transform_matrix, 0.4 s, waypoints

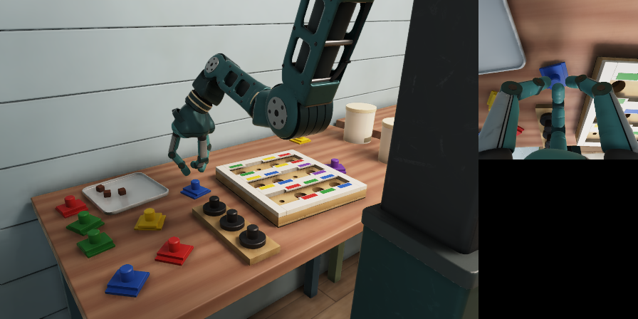R 482 86 59, -1 0 -100, -41 -91 1, 19, tips 0 -22 152, 19 11 153, 9 -5 135. Base. Camera -286 366 411, 82 -43 -37, -46 -89 0
matrix: 0.913 -0.407 -0.007 0.482 -0.407 -0.913 -0.004 0.086 -0.004 0.006 -1.000 0.059; gripper: 0.019; thumb: 0.000 -0.022 0.152; index: 0.019 0.011 0.153; middle: 0.009 -0.005 0.135
base: 0.000 0.000 0.000

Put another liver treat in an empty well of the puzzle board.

matrix: 0.922 -0.386 -0.001 0.531 -0.386 -0.922 -0.003 0.238 0.000 0.003 -1.000 0.052; thumb: 0.000 -0.021 0.152
